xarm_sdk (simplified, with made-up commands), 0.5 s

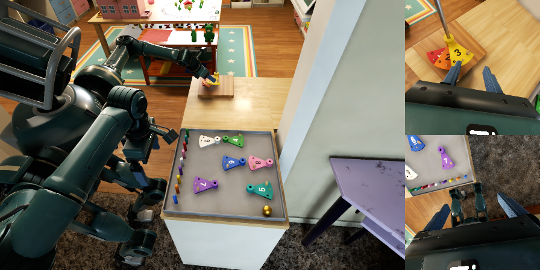R 332 -120 318, 0 0 -100, 0 -100 0, 110. L 447 562 147, 53 39 -75, 59 -81 -1, 50. Base. Camera 527 -451 801, -9 67 -74, 99 9 -4
right.set_servo_cartesian([331.7, -119.6, 317.5, 180.0, 0.0, 0.0])
right.set_gripper_position(850)
left.set_servo_cartesian([447.1, 562.4, 147.1, -179.5, -41.4, 35.7])
left.set_gripper_position(388)
base.move(0.0, 0.0, 0.0)

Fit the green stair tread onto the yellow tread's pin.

right.set_servo_cartesian([331.8, -119.6, 317.5, 180.0, 0.0, 0.0])
left.set_servo_cartesian([473.9, 438.1, 123.6, -179.2, -37.2, 37.9])
left.set_gripper_position(417)
base.move(-0.1, 0.1, 0.0)
